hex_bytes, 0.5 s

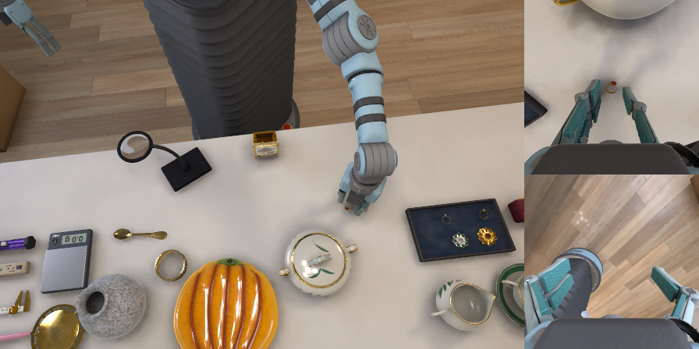R -687 743 775, 0 100 0, -78 0 63, 120. L 181 814 287, 0 100 1, -89 -1 45, 37. Camera 844, -4 91 41, 100 5 0

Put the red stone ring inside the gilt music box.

8008008008008008000008047FC866800800800B1D
